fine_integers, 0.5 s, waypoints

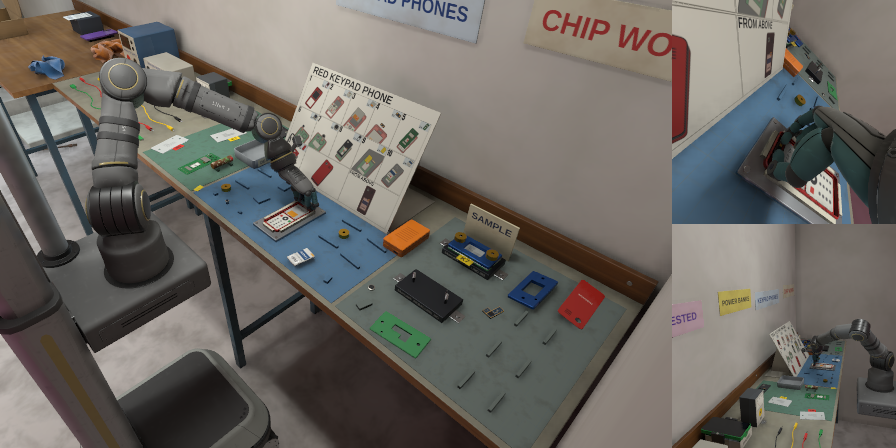R 443 -135 11, 7 0 -100, -4 -100 0, 6, tips 15 26 90, 16 50 91, 6 37 54. Base. Camera -145 -841 704, 54 55 -63, 72 -70 1
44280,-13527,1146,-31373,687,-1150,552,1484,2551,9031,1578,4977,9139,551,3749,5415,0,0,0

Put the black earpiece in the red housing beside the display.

44269,-13506,1097,-31373,683,-1149,708,1483,2401,9036,1568,5133,9145,551,3751,5405,5,-5,0
